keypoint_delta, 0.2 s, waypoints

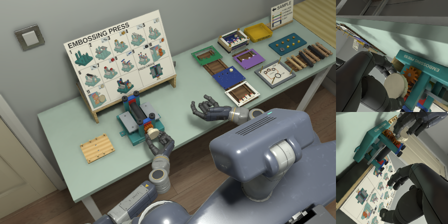R 134 974 764, -56 -1 83, -83 9 -55, 47, tips 15 15 124, 24 78 126, 7 78 125, -10 40 66, -21 39 59. L -58 1034 633, -52 -1 85, -74 -50 -45, 47, tips 15 -15 124, 24 -76 125, 6 -77 125, -10 -42 56, -22 -42 51. Base. Camera 1124, 0 81 59, 100 0 0

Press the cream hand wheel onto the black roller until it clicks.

R500500500496500497504500502t500500500i500501500m500500500r500500499l500500500 L498500503512507507490491493t503458486i498521495m500520493r500500500l500500500 B500500500
